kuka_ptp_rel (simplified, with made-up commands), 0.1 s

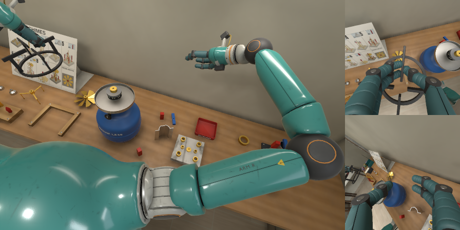R joints 28 117 11 98 152 -53 85, 535 -296 1122, 48 66 -57, 41 -75 -52, 40, tips 0 -29 146, 12 28 147, -12 28 147. L joints 114 91 -44 109 -73 94 -67, 493 257 1128, 41 -23 -89, -49 -87 -1, 0, tips 0 8 144, 12 -7 146, -12 -7 147. Torso joints 381. Camera -40 -218 1502, 62 -4 -79, 9 -99 11

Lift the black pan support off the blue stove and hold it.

R: PTP_REL {A1 0.26, A2 -2.29, A3 0.56, A4 -0.47, A5 -0.45, A6 -1.40, A7 1.44}
R: GRIP(40.0)
L: PTP_REL {A1 -0.27, A2 0.01, A3 -0.11, A4 0.10, A5 -0.07, A6 -0.23, A7 -0.02}
SET_torso({t1 1.2})
